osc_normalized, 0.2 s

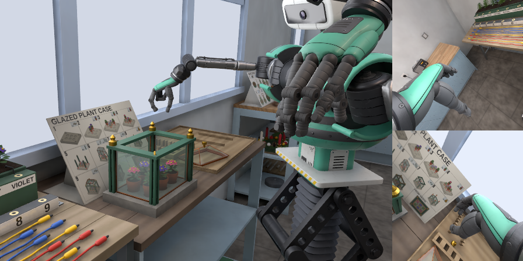R 406 -536 241, 1 -1 -100, 94 -34 1, 35, tips 14 22 124, 23 72 125, 6 71 125, -10 41 66, -21 40 60. L 302 489 448, -1 0 -100, -91 -42 1, 96, tips 15 12 123, 21 -106 124, 4 -106 125, -13 -107 122, -28 -104 102. Base. Camera 545 912 550, -19 -95 -26, -98 18 5

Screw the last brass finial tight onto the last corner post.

[-0.002, -0.002, 0.000, 0.000, 0.000, 0.000, 0.27, 0.000, 0.000, 0.000, 0.000, 0.000, 0.000, 0.000, 0.000, 0.000, 0.000, 0.000, 0.000, 0.000, 0.000, 0.000, -0.002, -0.003, 0.001, 0.000, 0.000, 0.000, -1.00, 0.000, 0.000, 0.000, 0.000, 0.000, 0.000, 0.000, 0.000, 0.000, 0.000, 0.000, 0.000, 0.000, 0.000, 0.000, -0.089, -0.123, 0.000]
